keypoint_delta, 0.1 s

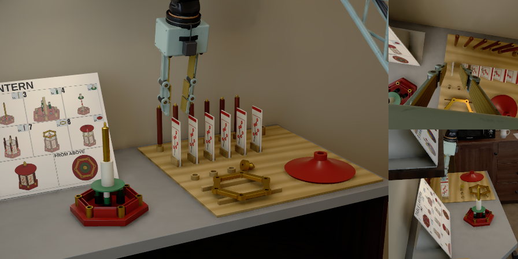R -52 492 1704, -9 98 19, 90 0 44, 44. Camera 675, 0 31 95, 100 0 0

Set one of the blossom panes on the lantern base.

R500506500525500512475500488
